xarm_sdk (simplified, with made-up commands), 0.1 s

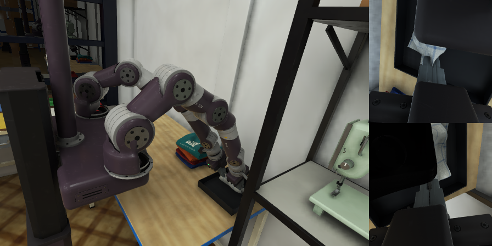R 586 -201 73, 45 6 -89, 89 6 46, 6. L 578 -101 75, 47 -14 -87, -88 -6 -46, 3. Base. Camera -124 -659 711, 55 72 -41, 82 -56 11
right.set_servo_cartesian([586.3, -200.8, 72.8, 152.9, -1.7, 94.7])
right.set_gripper_position(52)
left.set_servo_cartesian([577.9, -100.9, 75.3, -152.0, -8.8, -90.9])
left.set_gripper_position(27)
base.move(0.0, 0.0, 0.0)

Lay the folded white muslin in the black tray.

right.set_servo_cartesian([573.2, -201.4, 63.6, 152.3, -2.1, 94.7])
right.set_gripper_position(65)
left.set_servo_cartesian([564.8, -101.5, 66.1, -151.3, -8.8, -91.1])
left.set_gripper_position(7)
